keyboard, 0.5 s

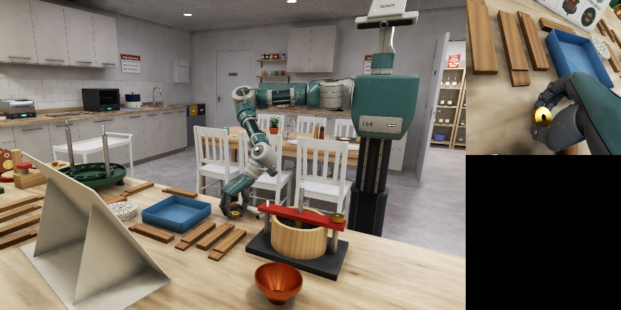R 15 430 908, 0 100 1, -95 0 -33, 22, tips 15 28 124, 24 64 125, 6 67 125, -10 43 56, -22 41 51. Base. Camera 447, 0 24 97, 100 -1 0

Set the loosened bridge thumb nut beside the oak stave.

> f1 s1 z4 thumb -3 -19 5 index 2 12 3 middle 0 12 3
